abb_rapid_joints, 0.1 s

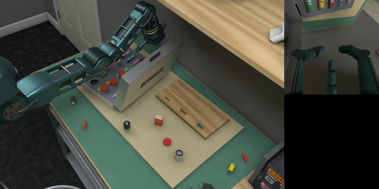R joints 10 74 46 -8 -103 -55, 780 -77 1083, 67 30 -68, 39 64 67, 42, tips 0 -29 152, 25 15 152, -25 15 153. Torso joints 607. Base. Camera -150 -642 1900, 55 37 -75, 58 -82 1
MoveAbsJ [10.0,74.3,46.3,-7.8,-103.3,-55.4], vmax, fine, tool0;
g_MoveTo 41.9;
Set_thumb [0.0,-29.5,152.4];
Set_index [25.1,14.5,152.3];
Set_middle [-25.3,14.6,152.6];
Set_torso [606.9];
Set_base [0.0,0.0,0.0];

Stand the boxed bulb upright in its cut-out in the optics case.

MoveAbsJ [12.2,75.3,46.9,-0.3,-106.7,-39.2], vmax, fine, tool0;
g_MoveTo 42.0;
Set_thumb [0.0,-29.6,152.4];
Set_index [25.2,14.6,152.2];
Set_middle [-25.4,14.7,152.5];
